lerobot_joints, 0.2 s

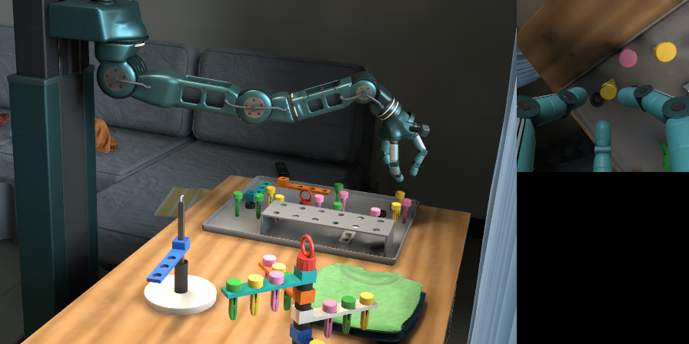R joints -12 76 34 9 -59 167, 776 158 122, 20 5 -98, -90 -38 -21, 36, tips 0 -27 152, 22 13 152, -23 13 153. Torso joints 428. Base. Camera 965 -1640 702, -28 90 -32, 95 31 5
{"j1.pos": -11.6, "j2.pos": 76.1, "j3.pos": 34.3, "j4.pos": 8.7, "j5.pos": -59.1, "j6.pos": 167.0, "grip.pos": 24, "thumb_x.pos": 0.0, "thumb_y.pos": -26.5, "thumb_z.pos": 152.1, "index_x.pos": 22.5, "index_y.pos": 13.0, "index_z.pos": 151.9, "middle_x.pos": -22.9, "middle_y.pos": 13.2, "middle_z.pos": 152.5, "t1.pos": 428.3, "forward.pos": 0.0, "left.pos": 0.0, "turn_left.pos": 0.0}

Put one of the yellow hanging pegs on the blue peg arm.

{"j1.pos": -11.6, "j2.pos": 76.5, "j3.pos": 34.3, "j4.pos": 8.7, "j5.pos": -59.6, "j6.pos": 167.1, "grip.pos": 24, "thumb_x.pos": 0.0, "thumb_y.pos": -25.7, "thumb_z.pos": 152.1, "index_x.pos": 22.9, "index_y.pos": 12.6, "index_z.pos": 152.0, "middle_x.pos": -22.7, "middle_y.pos": 13.3, "middle_z.pos": 152.6, "t1.pos": 415.8, "forward.pos": 0.1, "left.pos": 0.0, "turn_left.pos": 0.0}
